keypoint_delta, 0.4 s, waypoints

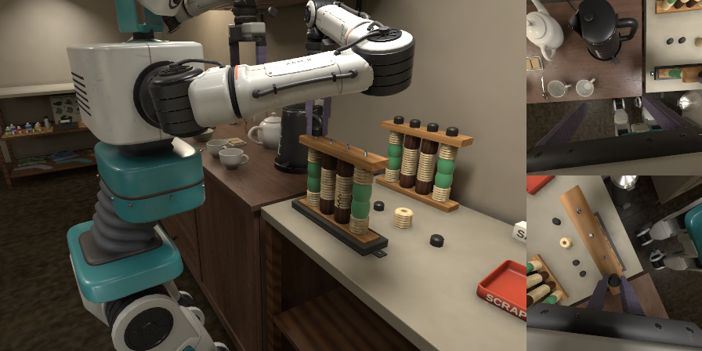R 128 214 839, 0 100 0, -100 0 10, 26. L -48 129 1065, 0 100 0, 56 0 -83, 128. Base. Camera 443, -1 37 93, 100 2 0

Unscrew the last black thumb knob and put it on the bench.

R507480507473501502526501497 L500500500 B500500500
